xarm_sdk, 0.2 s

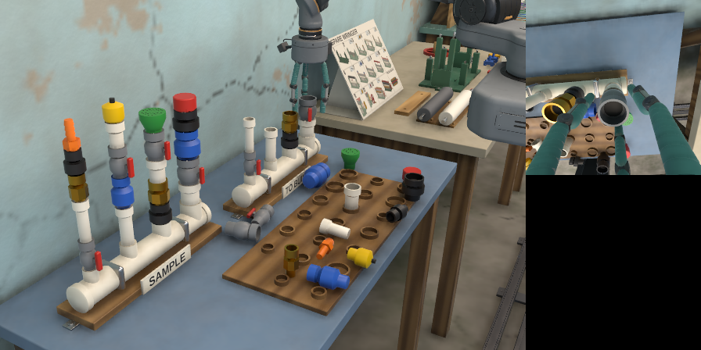R 676 -230 941, 0 0 -100, 61 -79 0, 76. Base. Camera -55 1245 1504, 46 -78 -43, -86 -51 0
arm.set_servo_cartesian([676.1, -230.4, 940.8, 179.8, -0.2, 37.7])
arm.set_gripper_position(504)
base.move(0.0, 0.0, 0.0)

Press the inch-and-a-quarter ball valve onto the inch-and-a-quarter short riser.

arm.set_servo_cartesian([675.9, -230.3, 938.4, 179.7, -0.2, 37.7])
arm.set_gripper_position(238)
base.move(0.0, 0.1, 0.0)
